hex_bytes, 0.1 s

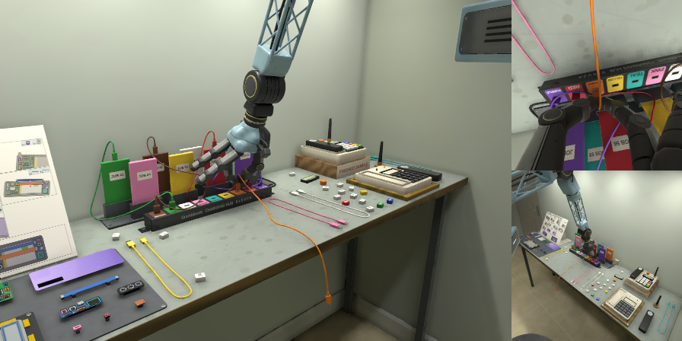R -48 332 1027, -25 94 24, -89 -13 -45, 1, tips 0 -11 175, 30 126 156, 0 13 178, -30 129 153. Base. Camera 1231, 0 29 96, 100 0 0

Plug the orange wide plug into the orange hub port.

800800800800800800FFF800800800800800800800800800800800800800800800
